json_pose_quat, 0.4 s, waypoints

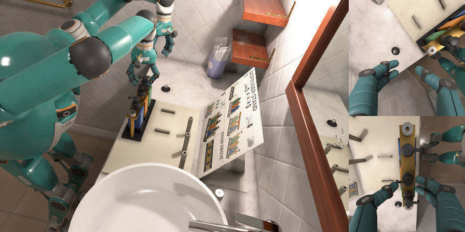R 390 123 204, 0 0 -100, -100 -4 0, 34, tips 0 -26 145, 12 25 147, -12 25 146. L 413 321 226, 1 -1 -100, -64 -77 0, 34, tips 0 26 145, 12 -25 147, -12 -25 146. Base. Camera 583 -647 773, -5 73 -68, 98 18 12
{"right": {"position": [0.390, 0.123, 0.204], "rotation": [0.002, 0.721, -0.693, 0.001], "gripper": 0.034, "thumb": [0.000, -0.026, 0.145], "index": [0.012, 0.025, 0.147], "middle": [-0.012, 0.025, 0.146]}, "left": {"position": [0.413, 0.321, 0.226], "rotation": [0.003, 0.939, -0.343, 0.006], "gripper": 0.034, "thumb": [0.000, 0.026, 0.145], "index": [0.012, -0.025, 0.147], "middle": [-0.012, -0.025, 0.146]}, "base": [0.000, 0.000, 0.000]}

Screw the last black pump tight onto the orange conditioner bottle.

{"right": {"position": [0.389, 0.125, 0.204], "rotation": [0.001, 0.950, -0.313, 0.002], "thumb": [0.000, -0.027, 0.145]}, "left": {"position": [0.413, 0.320, 0.226]}}
